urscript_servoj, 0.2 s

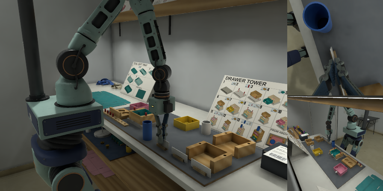R joints 10 34 -15 134 32 16 -143, 343 -138 52, 1 0 -100, 100 0 1, 2. Torso joints 404. Base. Camera -213 -849 466, 53 81 -24, 83 -55 -1
servoj([0.1769, 0.5850, -0.2589, 2.3306, 0.5518, 0.2731, -2.5001])
rq_move(252)
set_torso([0.404])
set_base([0.000, 0.000, 0.0000])

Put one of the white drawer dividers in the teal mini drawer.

servoj([0.0656, 0.4844, -0.3703, 2.3405, 0.4700, 0.3772, -2.4089])
rq_move(255)
set_base([0.000, 0.000, 0.0001])
